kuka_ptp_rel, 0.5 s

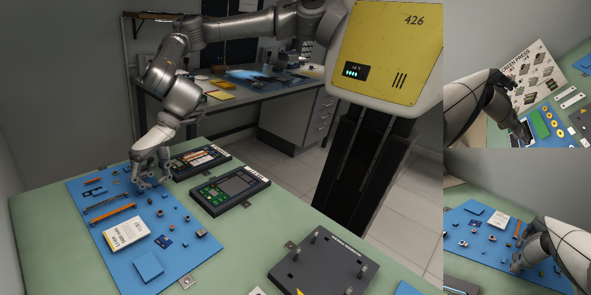R joints 55 62 -66 100 -135 51 -108, 641 -226 838, 3 19 -98, 100 -10 1, 3, tips 17 36 122, 18 65 124, 7 47 80, -11 43 71. L joints 53 77 -36 132 64 -86 64, 589 306 1112, 0 0 -100, -100 0 0, 104, tips 9 10 133, 25 -112 135, 7 -113 135, -11 -113 131. Torso joints 721. Base. Camera 850 219 1229, -60 -63 -50, -75 65 7

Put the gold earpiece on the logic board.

R: PTP_REL {A1 -0.25, A2 0.00, A3 0.23, A4 -0.30, A5 -0.75, A6 -0.33, A7 0.53}
R: GRIP(3.7)
